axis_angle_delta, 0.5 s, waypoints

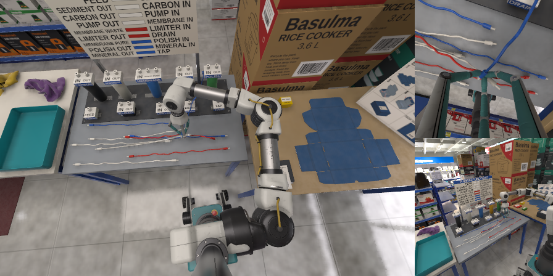R 535 63 866, -10 4 -99, -32 -95 0, 7, tips 0 -14 198, 5 6 200, -6 5 200. Base. Camera 159 -13 1737, 35 -6 -93, -16 -99 0

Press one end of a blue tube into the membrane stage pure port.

position: 0.0 0.0 0.0; gripper: 3.8; thumb: 0.0 2.6 -1.1; index: -3.2 -2.1 -2.0; middle: 3.4 -2.1 -2.0
